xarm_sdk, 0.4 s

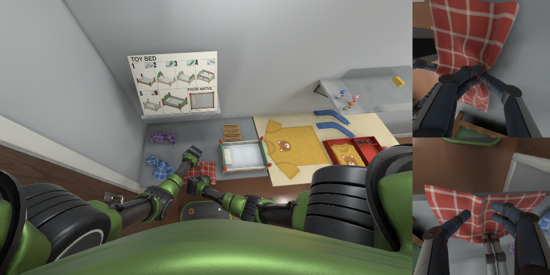R 321 16 42, 30 13 -95, -16 98 9, 36, tips 0 -27 145, 12 26 146, -12 26 147. L 432 46 42, -25 0 -97, 97 0 -25, 0, tips 0 4 146, 12 -8 147, -12 -9 147. Base. Camera 97 -3 1063, 47 -3 -88, -6 -100 0
right.set_servo_cartesian([321.4, 16.2, 42.0, 174.6, 18.2, -172.7])
right.set_gripper_position(244)
right.move_thumb(0.0, -27.3, 145.1)
right.move_index(11.5, 26.0, 146.4)
right.move_middle(-11.5, 26.2, 146.6)
left.set_servo_cartesian([431.8, 45.6, 42.3, -165.8, 0.2, 90.2])
left.set_gripper_position(0)
left.move_thumb(0.0, 4.3, 146.1)
left.move_index(11.5, -7.8, 147.2)
left.move_middle(-11.5, -9.1, 147.3)
base.move(0.0, 0.0, 0.0)

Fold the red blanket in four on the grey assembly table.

right.set_servo_cartesian([321.4, 16.2, 42.2, 174.6, 18.2, -172.7])
right.set_gripper_position(246)
right.move_thumb(0.0, -27.5, 145.2)
right.move_index(11.5, 26.2, 146.5)
right.move_middle(-11.5, 26.2, 146.4)
left.set_servo_cartesian([437.4, 47.4, 29.5, -165.2, 0.1, 90.2])
left.set_gripper_position(4)
left.move_thumb(0.0, -14.2, 136.0)
left.move_index(11.5, 7.5, 140.0)
left.move_middle(-11.5, 5.3, 140.9)
base.move(0.0, -0.1, 0.0)
